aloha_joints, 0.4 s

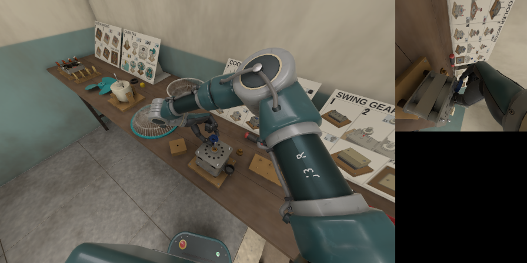R joints 106 -15 -125 78 92 -116 89, 466 24 132, -37 -73 -57, 89 -45 0, 22, tips 15 21 124, 15 73 125, 6 43 73, -10 40 66, -21 39 59. Torso joints 642. Base. Camera 130 16 560, 63 13 -76, 20 -98 0
[1.852, -0.261, -2.177, 1.369, 1.606, -2.018, 1.562, 0.23, 0.015, 0.021, 0.124, 0.015, 0.073, 0.125, 0.006, 0.043, 0.073, -0.010, 0.040, 0.066, -0.021, 0.039, 0.059, 0.642, 0.000, 0.000, 0.000]

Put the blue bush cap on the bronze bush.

[1.850, -0.262, -2.176, 1.369, 1.606, -2.019, 1.564, 0.23, 0.015, 0.022, 0.124, 0.015, 0.071, 0.125, 0.006, 0.043, 0.074, -0.009, 0.040, 0.066, -0.021, 0.039, 0.059, 0.642, 0.000, 0.000, 0.000]
